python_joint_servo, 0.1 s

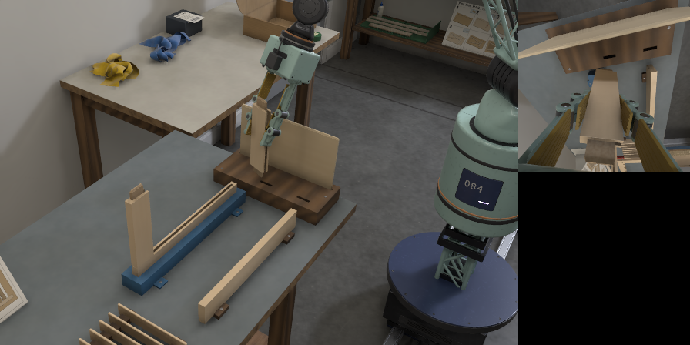R joints 44 26 114 32 20 -52, 638 -505 222, 40 -13 -91, 34 94 1, 55. Torso joints 67. Base. Camera 1771 169 1037, -70 -41 -58, -54 84 5
arm.servo_j([0.771, 0.451, 1.991, 0.550, 0.356, -0.911])
arm.gripper.move(0.055)
torso.move(0.067)
base.move(0.000, 0.000, 0.000)

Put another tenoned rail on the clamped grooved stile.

arm.servo_j([0.734, 0.449, 1.983, 0.342, 0.309, -0.547])
arm.gripper.move(0.045)
